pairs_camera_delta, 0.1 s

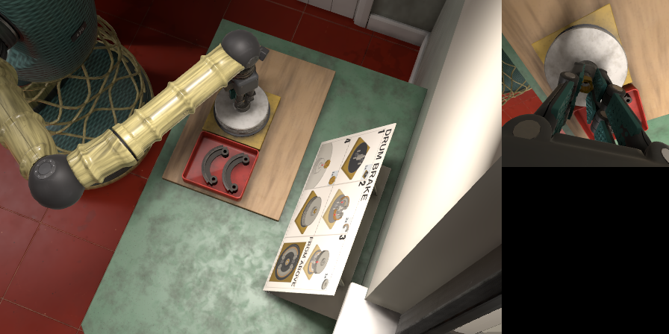R -24 -178 1790, 0 34 94, 47 83 -29, 15. Camera 1766, 1 -34 -94

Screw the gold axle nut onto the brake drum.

position x=+0 y=+1 z=+4 grip=-15
